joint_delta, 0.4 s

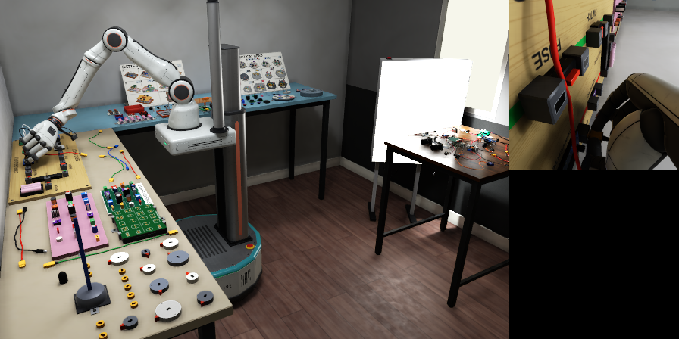R joints 17 42 103 -65 -64 -10, 768 -2 888, 83 7 -55, -5 100 5, 0, tips 23 51 154, 26 81 156, 9 64 89, -14 61 79, -31 59 72. Torso joints 529. Base. Camera 618 1889 1516, -41 -83 -39, -89 45 -2

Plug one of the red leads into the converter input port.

R501507496500500497500t503517492i503483491m500500499r500500500l500500499 B500500500
